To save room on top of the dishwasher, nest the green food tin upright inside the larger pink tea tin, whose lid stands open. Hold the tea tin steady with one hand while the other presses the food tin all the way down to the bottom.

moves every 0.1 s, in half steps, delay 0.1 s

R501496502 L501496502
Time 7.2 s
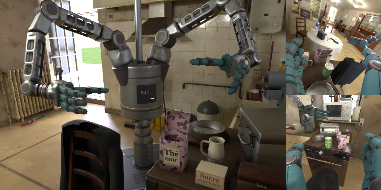C516 R440572496597507477477498403202t500381732i537616735m500616735r463616735e368468570 L582548500420507440442465574202t500620732i537383734m500383734r463383734e634454619

Li500497499r500497499
L501498504i500483493r500483493
R501496504 L501498504i500472487r500472487
Li500462478r500462478
Li500473482r500473482
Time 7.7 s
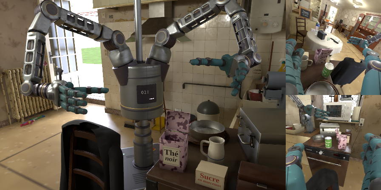C516 R440571496597507477477498403202t500381732i537616735m500616735r463616735e368468570 L582548500420507440442465573202t500620732i537362726m500383734r463362726e634453620

Li500481486r500481486
Li500490492r500490492
hold
Lt500499500m500501500
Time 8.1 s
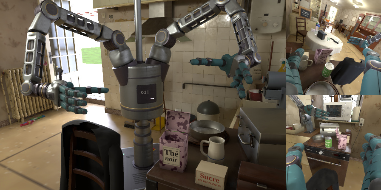C516 R439571496597507477477498403202t500381732i537616735m500616735r463616735e368468571 L582548500420507440442465573202t500620732i537336707m500383734r463336707e634453620

R506500498t500506500i500494500m500494500r500494500 L498500501502500499500t500494500m500506500
R514504495500500503500t500511500i500489500m500489500r500489500 L493504500504498495500t500488500m500512500
R520506490501502504500t500511500i500489500m500489500r500489500 L487510499506496491500t500489500m500512500
R526508489t500509499i500489499m500489499r500489499 L482514498509496489500t500490500m500511500
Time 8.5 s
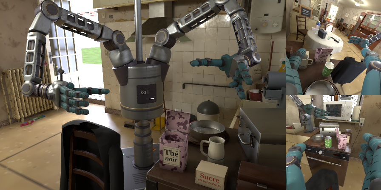C516 R441573495597508477477498403190t500389733i537608735m500608735r463608735e368468570 L581550500421510439440466572190t500611732i537338708m500392735r463338708e633453619

R536512482502502506500t500507499i500489499m500489499r500489499 L475520496514494485500t500493500m500511500
R547520473503504508500t500506500i500489500m500489500r500489500 L467526492518492480500t500494500m500511500
R557524469503506510500t500507500i500488500m500488500r500488500 L463530492520492476500t500494500m500511500
R564530466504506512500t500508500i500487500m500487500r500487500 L461534494520492473500t500493499m500511500
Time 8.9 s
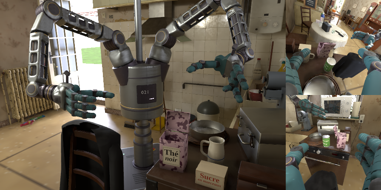C516 R450577489596512475475499403168t500397732i537594734m500594734r463594734e371468567 L575556498426525438433466566168t500602733i537338708m500406735r463338708e628446619

R568530464504506512500t500508500i500488500m500488500r500488500 L461534494522490472500t500492499m500511500
R568530464504506512500t500509499i500488500m500488500r500488500 L460534492523490474500t500492499m500511500
R568528464505506514500t500509499i500488500m500488500r500488500 L459534490523492474500t500492500m500512500
R568530464505506514500t500509500i500495500m500495500r500495500 L459534490522492472500t500491500m500512500
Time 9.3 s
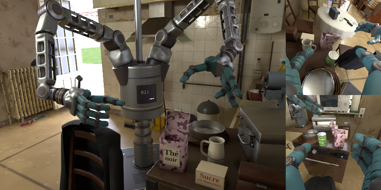C516 R464585481594520473472500404144t500407732i537579734m500579734r463579734e377470561 L567565495437548438422469555145t500593732i537338708m500419735r463338708e618436618

R568530464503506515500t500510500i500495500m500495500r500495500 L459534490522492472500t500491500m500512500
R566530462502508513500t500511500 L459534490522490472500t500490500m500510500
R566528462502508513500t500512500 L456536490523490474500t500490500m500505500
R568528464505506514500t500503500i500497500m500497500r500497500 L456536490523492474500t500490500m500504500e419480449
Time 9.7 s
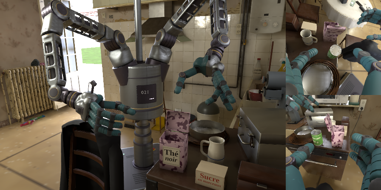C516 R478592472591528470469500405126t500418732i537573734m500573734r463573734e384471555 L558575493452568444414477545122t500583732i537338708m500433735r463338708e607429614

R560526467504506512500t500511500i500492500m500492500r500492500 L461532491519492474500t500490500m500502500e417484449
R552520473503506510500t500503500i500499500m500499500r500499500 L469526491515494480500t500490500e411486451
R544518479503506510500t500507500i500498500m500498500r500498500 L471522494514494482500t500502500e401488451
R542516480501506509500t500499500i500504500m500504500r500504500 L474522494514494482500t500494500i500501500m500514499r500501500e391490450
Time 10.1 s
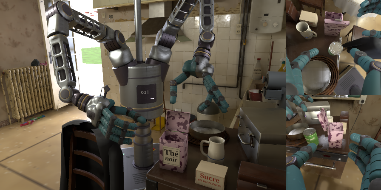C516 R490599465588535469466501406114t500426732i537569734m500569734r463569734e392473549 L551582491467581452409485538109t500573732i537338708m500435735r463338708e591425605

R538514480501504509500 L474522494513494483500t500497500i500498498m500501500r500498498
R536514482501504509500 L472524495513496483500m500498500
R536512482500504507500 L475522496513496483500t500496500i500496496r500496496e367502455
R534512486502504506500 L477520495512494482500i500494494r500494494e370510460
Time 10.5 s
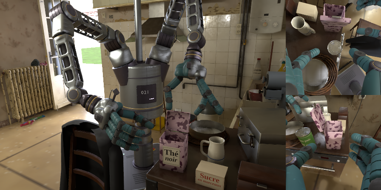C516 R498603460585540467464500407118t500426732i537572734m500572734r463572734e398474546 L545588489478588459406492533104t500570732i537340710m500438735r463340710e569423596

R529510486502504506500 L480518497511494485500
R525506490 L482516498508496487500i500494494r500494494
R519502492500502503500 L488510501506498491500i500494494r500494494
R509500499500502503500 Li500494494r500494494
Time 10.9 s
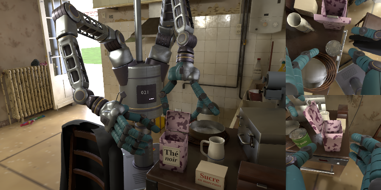C516 R504606456584543467463501407118t500426732i537572734m500572734r463572734e403476543 L541592488488593465404498529104t500568732i537341711m500436735r463341711e546424591

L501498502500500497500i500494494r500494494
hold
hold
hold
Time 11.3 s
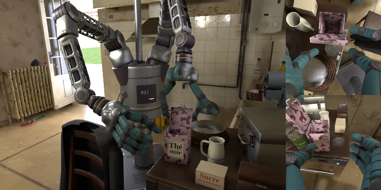C516 R505607456583544466462500408118t500426732i537572734m500572734r463572734e403476543 L541593488489593465404500529104t500568732i537342712m500436735r463342712e541425590

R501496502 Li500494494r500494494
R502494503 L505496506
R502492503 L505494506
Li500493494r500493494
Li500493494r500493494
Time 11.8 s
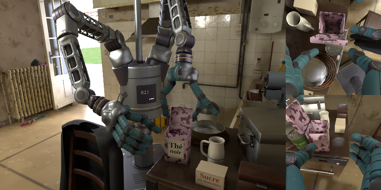C516 R505606456583544466462500408118t500426732i537572734m500572734r463572734e403475543 L542592488489593465404500529104t500568732i537343713m500436735r463343713e541425590

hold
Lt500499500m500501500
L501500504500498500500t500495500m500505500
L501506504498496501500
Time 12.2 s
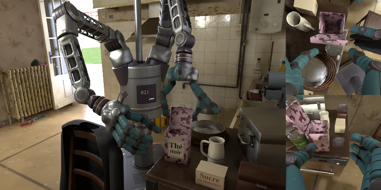C516 R505606456583544466462500408118t500426732i537572734m500572734r463572734e403475543 L542592488489593465404500529104t500568732i537336707m500436735r463336707e541425590

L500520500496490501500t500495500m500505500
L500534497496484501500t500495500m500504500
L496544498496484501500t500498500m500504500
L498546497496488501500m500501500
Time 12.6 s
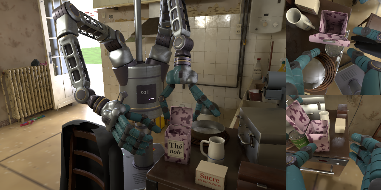C516 R505606456583544466462500408118t500426732i537572734m500572734r463572734e403475543 L541597488491593463402500522093t500563732i537336707m500441735r463336707e541427588

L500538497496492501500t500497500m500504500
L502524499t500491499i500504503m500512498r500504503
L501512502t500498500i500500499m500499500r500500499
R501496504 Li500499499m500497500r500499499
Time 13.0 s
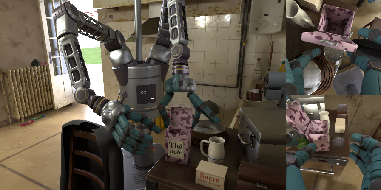C516 R505606456583544466462500408118t500426732i537572734m500572734r463572734e403475543 L541606486494592461401500515085t500559732i537337708m500446734r463337708e544432583

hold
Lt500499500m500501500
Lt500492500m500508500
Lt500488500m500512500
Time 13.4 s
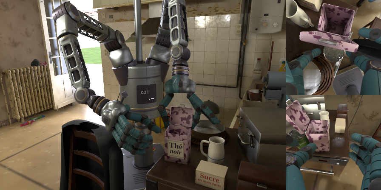C516 R504606456583544466462500408118t500426732i537572734m500572734r463572734e403475543 L541607486494592460401500516086t500559732i537336706m500444734r463336706e545433583

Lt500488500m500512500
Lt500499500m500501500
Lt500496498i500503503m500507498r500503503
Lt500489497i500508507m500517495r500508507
